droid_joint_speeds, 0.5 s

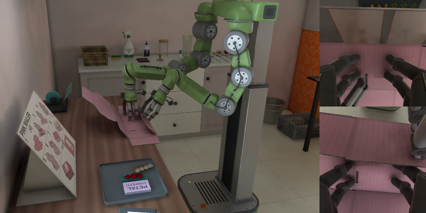R joints -18 7 56 39 45 -126 -36, 551 -44 818, 1 1 -100, -14 99 0, 72, tips 19 -44 146, 18 44 147, -18 44 146, -18 -44 147. L joints -34 -17 25 111 14 -107 -27, 476 35 847, 59 1 -80, -1 100 0, 46, tips 19 31 147, 18 -31 147, -18 -31 146, -18 30 147. Torso joints 667. Base. Camera 783 1514 1475, -23 -90 -36, -97 24 2

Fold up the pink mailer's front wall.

[0.00, 0.00, 0.00, 0.00, 0.00, 0.00, 0.00, 0.36, 0.000, 0.000, 0.000, 0.000, 0.003, 0.000, 0.000, 0.000, 0.000, 0.000, 0.000, 0.000, -0.01, -0.07, 0.24, -0.01, 0.45, -0.59, 0.28, 0.63, 0.000, 0.000, 0.000, 0.000, 0.000, 0.000, 0.000, 0.000, 0.000, 0.000, 0.002, -0.002, 0.000, 0.000, 0.000, 0.000]
